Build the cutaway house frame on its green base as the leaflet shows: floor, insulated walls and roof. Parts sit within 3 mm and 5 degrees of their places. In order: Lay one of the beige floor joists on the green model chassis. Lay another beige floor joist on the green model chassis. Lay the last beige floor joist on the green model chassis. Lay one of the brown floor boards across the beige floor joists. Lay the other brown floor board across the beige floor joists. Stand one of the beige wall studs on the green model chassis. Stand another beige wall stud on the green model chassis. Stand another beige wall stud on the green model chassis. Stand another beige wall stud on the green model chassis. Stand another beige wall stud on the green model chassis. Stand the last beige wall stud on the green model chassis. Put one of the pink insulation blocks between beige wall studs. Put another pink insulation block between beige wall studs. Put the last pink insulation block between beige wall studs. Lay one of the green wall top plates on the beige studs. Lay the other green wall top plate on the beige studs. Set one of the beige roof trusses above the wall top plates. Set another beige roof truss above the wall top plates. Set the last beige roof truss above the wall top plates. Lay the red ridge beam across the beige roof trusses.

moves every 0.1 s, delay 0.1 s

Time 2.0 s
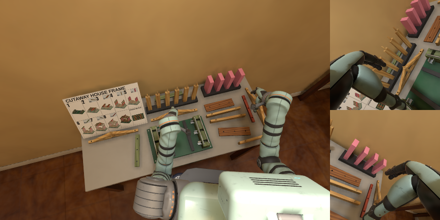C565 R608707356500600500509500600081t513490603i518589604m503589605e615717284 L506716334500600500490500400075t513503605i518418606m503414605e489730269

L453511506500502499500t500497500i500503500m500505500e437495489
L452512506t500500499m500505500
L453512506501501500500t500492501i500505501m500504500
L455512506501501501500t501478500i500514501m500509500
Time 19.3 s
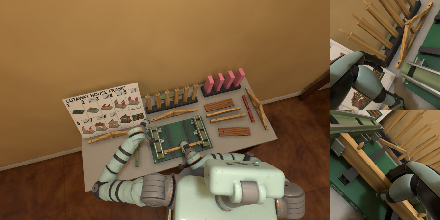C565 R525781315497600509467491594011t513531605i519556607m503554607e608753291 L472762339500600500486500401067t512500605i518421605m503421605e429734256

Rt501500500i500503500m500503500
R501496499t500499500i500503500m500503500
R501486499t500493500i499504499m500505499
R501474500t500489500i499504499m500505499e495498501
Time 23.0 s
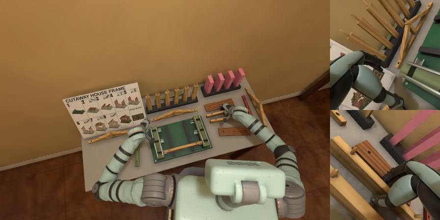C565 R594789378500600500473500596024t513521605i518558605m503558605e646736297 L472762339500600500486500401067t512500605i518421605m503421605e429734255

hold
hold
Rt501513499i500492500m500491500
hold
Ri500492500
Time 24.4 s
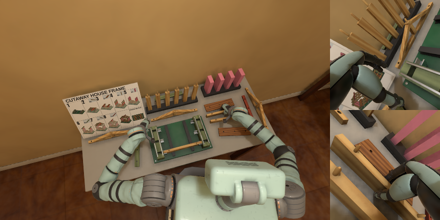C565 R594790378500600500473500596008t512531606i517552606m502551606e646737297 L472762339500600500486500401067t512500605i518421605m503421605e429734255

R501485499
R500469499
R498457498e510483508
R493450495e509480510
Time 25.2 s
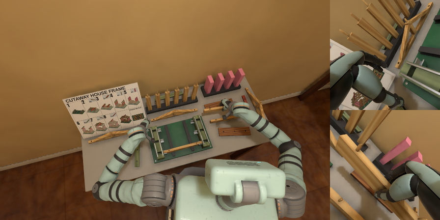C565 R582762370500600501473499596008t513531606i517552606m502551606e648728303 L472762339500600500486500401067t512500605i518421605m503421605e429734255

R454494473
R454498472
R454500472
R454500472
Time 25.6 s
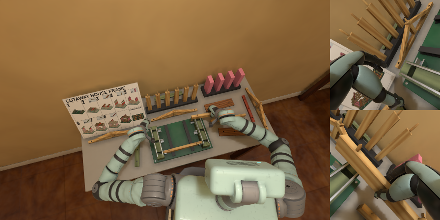C565 R561762358500600500473500596008t513531606i517552606m502551606e635733306 L472762339500600500486500401067t512500605i518421605m503421605e429734255

R454499472
R454500471
R454501471
R455501472e459505501
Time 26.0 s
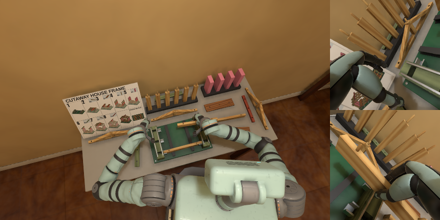C565 R541762346500600500473500596008t513531606i517552606m502551606e618737307 L472762339500600500486500401067t512500605i518421605m503421605e429734255

R455501472e459503499
R457502474e459503496
R468508480e470503494
R481513487e484503495
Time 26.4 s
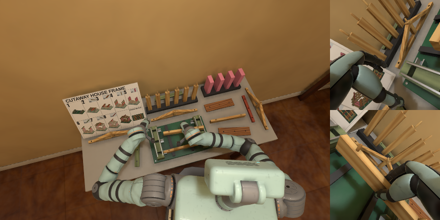C565 R522765335501600500473500596008t513531606i517552606m502551606e601739306 L472762339500600500486500401067t512500605i518421605m503421605e429734256

R492508493500500501500e493502498
Re498500500
R501498499
hold
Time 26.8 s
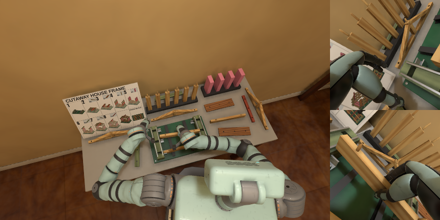C565 R520767333500600500474500596008t513531606i517552606m502551606e600739305 L472762339500600500486500401067t512500605i518421605m503421605e429734256

hold
R501499498500497501500
R501500498499494503500
R502501499499493503500
R502501498499493503500
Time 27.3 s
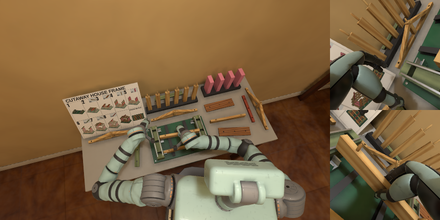C565 R520768333498600499468500595008t513531606i517552606m502551606e603739306 L472762339500600500486500401067t512500605i518421605m503421605e429734256

R501504498499495502500
R501507499
R501504499
hold
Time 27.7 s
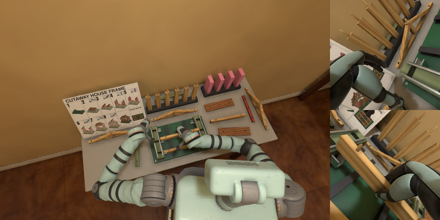C565 R520771333496600498462500593008t513531606i517552606m502551606e605739306 L472762339500600500486500401067t512500605i518421605m503421605e429734256

hold
R501503500
R501507500
R501508499
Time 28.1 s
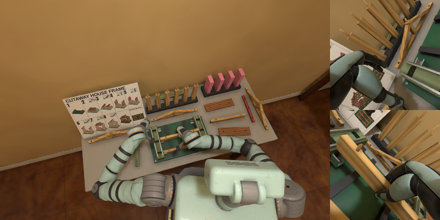C565 R520772333496600498462500593008t513531606i517552606m502551606e605739306 L472762339500600500486500401067t512500605i518421605m503421605e429734256

R501506499
R501502499
hold
hold
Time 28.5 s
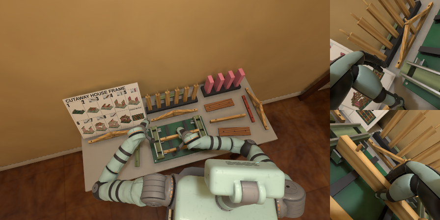C565 R520775333496600498462500593008t513531606i517552606m502550606e605740305 L472762339500600500486500401067t512500605i518421605m503421605e429734256

R501502499
R501505499
hold
hold
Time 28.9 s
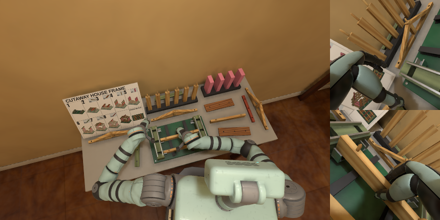C565 R520777333496600498462500593008t513531606i517552606m502550606e606741305 L472762339500600500486500401067t512500605i518421605m503421605e429734256

hold
R501501499
R501502499
R501501499
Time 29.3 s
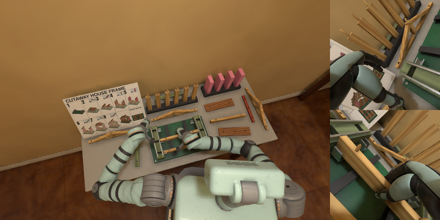C565 R520777333496600498462500593008t513531606i517552606m502550606e606741304 L472762339500600500486500401067t512500605i518421605m503421605e429734256

hold
hold
R501498499500500501500
R501498499499500502500
R501498499499500502500
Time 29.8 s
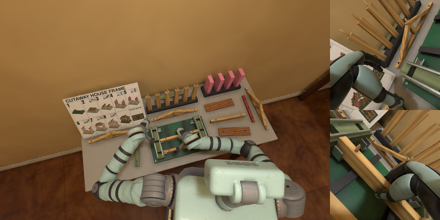C565 R520778333495600498462500593008t513531606i517552606m502550606e606741304 L472762339500600500486500401067t512500605i518421605m503421605e429734256

hold
R500498499
hold
hold
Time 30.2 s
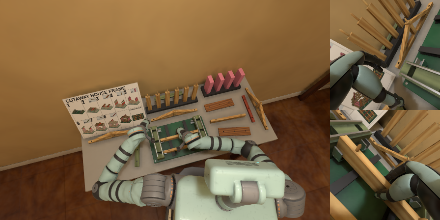C565 R520778333494600497462501593008t513531606i517552606m502550606e606741304 L472762339500600500486500401067t512500605i518421605m503421605e429734256

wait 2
R501499499
R501500499
R501501499
R501501499
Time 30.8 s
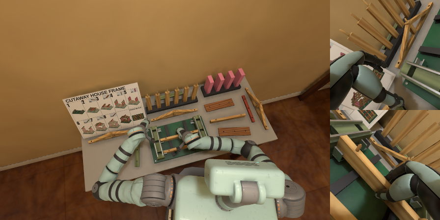C565 R520778333494600497462501593008t513531606i517552606m502550606e606741304 L472762339500600500486500401067t512500605i518421605m503421605e429734256

hold
hold
hold
R501500499
R501501499
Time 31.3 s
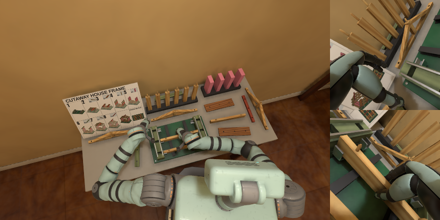C565 R520779333494600497462501593008t513531606i517552606m502550606e606741304 L472762339500600500486500401067t512500605i518421605m503421605e429734256

R501501499
hold
hold
hold
R501500499
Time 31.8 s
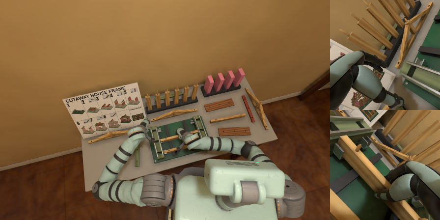C565 R520780333494600497462501593008t513531606i517552606m502550606e607742304 L472762339500600500486500401067t512500605i518421605m503421605e429734256

R501501499
R501501499e500497502
hold
hold
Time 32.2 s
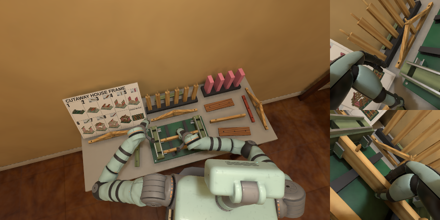C565 R520781333494600497462500593008t513531606i517552606m502550606e607741304 L472762339500600500486500401067t512500605i518421605m503421605e429734255

hold
Rt498502499i500495499m501499500
R501499499t500499500i500499500m500499500
Ri500501500m500501500
R501498499t500500499i500502500m500501500
Rt500499500i500503500m500502500
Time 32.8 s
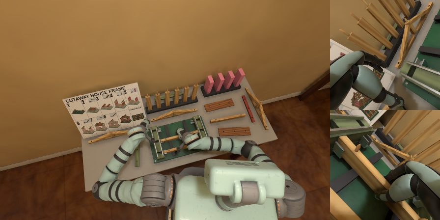C565 R520781333494600497462500593011t513528606i517553607m502551606e607741304 L472762339500600500486500401067t512500605i518421605m503421605e429734255

R501496499t500498500i500503500m500503500
R500485499t500491499i500506499m500508499
R502473500m501507499
R509466502500501500500t500494499i500501499m501503499
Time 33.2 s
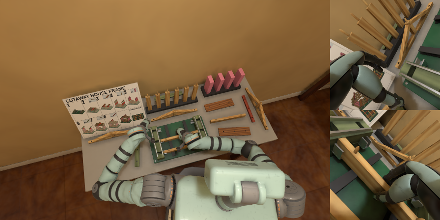C565 R520776333494600497462500593021t513524605i517558606m502557606e607740305 L472762339500600500486500401067t512500605i518421605m503421605e429734255

R518466506500502499500
R531479512500502499500t499500500e523493507
R543493517501503499500m500499500e536495503
R549498518501503498500e540496499
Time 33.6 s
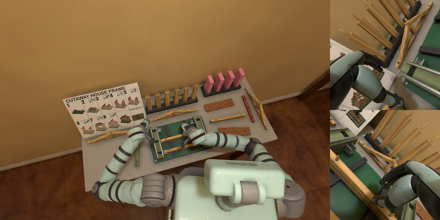C565 R530766337494600497465500594026t513520605i517558606m503558605e617738307 L472762339500600500486500401067t512500605i518421605m503421605e429734256

R549499518500503498500e539495497
R548500518500503499500e538494494
R548501518500503499500e537493492
R548501519501504498500e536491491
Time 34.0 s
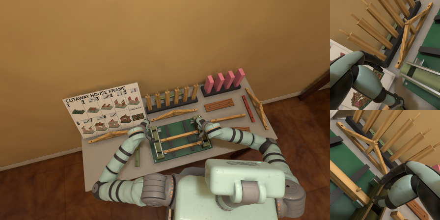C565 R552766346496600498469500595025t512520605i517558606m503558605e635735305 L472762339500600500486500401067t512500605i518421605m503421605e429734255

R548501519501504498500
R548501518500503499500
R549501518500503499500
R549502519501503499500
